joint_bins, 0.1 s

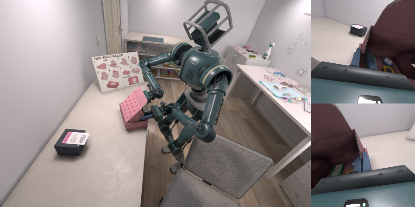R joints 67 22 -116 112 -24 -98 114, 481 -51 910, 99 1 -12, 1 -100 -3, 2. L joints 46 44 -95 123 -40 -85 100, 464 142 913, 99 1 -13, 1 -100 0, 17. Torso joints 402. Base. Camera 671 793 1551, -32 -73 -61, -94 33 10

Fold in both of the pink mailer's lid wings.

128 128 128 128 128 128 128 0 128 134 123 138 125 123 126 46 128 128 128 128
